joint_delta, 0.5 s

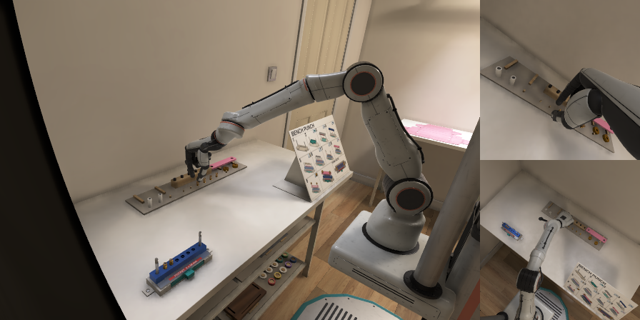R joints -22 27 95 -48 26 49, 740 236 878, 10 0 -100, 100 1 10, 5, tips 22 47 177, 23 86 178, 9 62 106, -14 57 94, -30 56 84. Torso joints 423. Base. Camera -16 913 1406, 57 -71 -41, -76 -64 7

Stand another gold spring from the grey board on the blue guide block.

R540521472551480431500t500500500i500500500m500500500r500500500l500500500 B500500500
